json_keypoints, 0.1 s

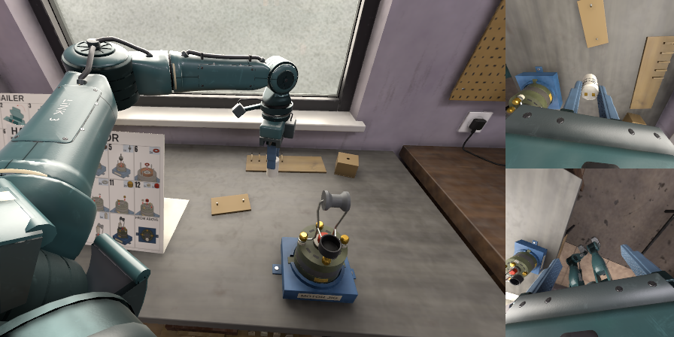R 351 -261 284, 1 0 -100, -37 -93 0, 110. L 522 265 190, 0 0 -100, 96 29 0, 29. Base. Camera 101 48 526, 66 44 -61, 55 -83 0
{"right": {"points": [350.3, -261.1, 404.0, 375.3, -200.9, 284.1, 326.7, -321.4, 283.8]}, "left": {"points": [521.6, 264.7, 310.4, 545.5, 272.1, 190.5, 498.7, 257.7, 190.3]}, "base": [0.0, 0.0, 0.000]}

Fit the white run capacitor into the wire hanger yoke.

{"right": {"points": [350.2, -261.3, 404.0, 375.2, -201.0, 284.1, 326.6, -321.6, 283.9]}, "left": {"points": [505.8, 243.4, 333.4, 514.4, 247.7, 213.4, 496.6, 238.4, 213.4]}, "base": [0.0, -0.1, 0.000]}
